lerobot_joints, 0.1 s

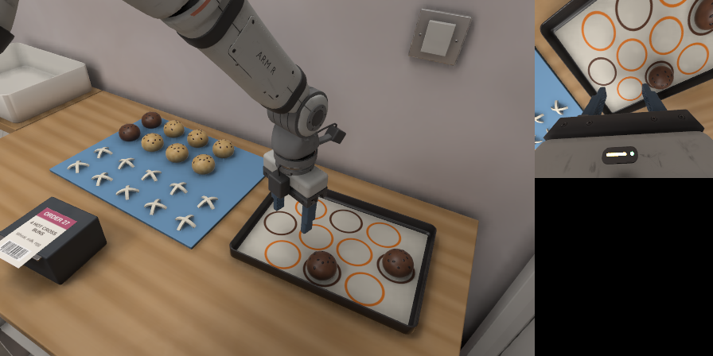R joints 17 44 93 -1 40 3, 631 -175 83, 6 -2 -100, -34 -94 0, 64. Torso joints 556. Base. Camera 182 -363 558, 68 37 -63, 50 -86 4
{"j1.pos": 16.9, "j2.pos": 43.7, "j3.pos": 93.2, "j4.pos": -0.5, "j5.pos": 39.7, "j6.pos": 3.3, "grip.pos": 58, "t1.pos": 556.4, "forward.pos": 0.0, "left.pos": 0.0, "turn_left.pos": 0.0}

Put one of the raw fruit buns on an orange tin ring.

{"j1.pos": 11.6, "j2.pos": 44.3, "j3.pos": 91.9, "j4.pos": -0.8, "j5.pos": 40.9, "j6.pos": 8.8, "grip.pos": 58, "t1.pos": 556.5, "forward.pos": -0.1, "left.pos": 0.0, "turn_left.pos": 0.0}
